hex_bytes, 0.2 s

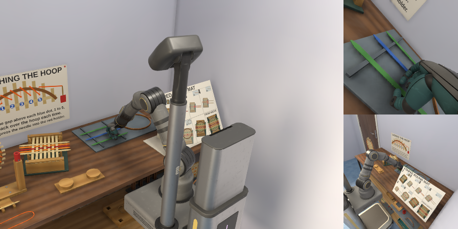R -228 977 1573, 0 100 0, -67 0 74, 6, tips 14 26 91, 15 53 92, 5 37 62. Base. Camera 990, 4 46 89, 100 -8 0

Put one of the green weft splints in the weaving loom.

800800800800800800FE6800800800800800800800800800800800800
